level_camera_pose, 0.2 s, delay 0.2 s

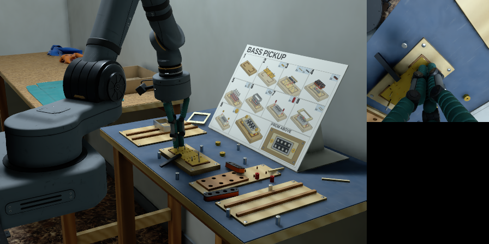R -19 457 1224, 8 100 4, -47 0 88, 3. Base. Camera 493, 0 31 95, 100 1 0
R495614556508600504453500588003 B500500500

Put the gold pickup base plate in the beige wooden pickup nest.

R495614556504600501452501588000
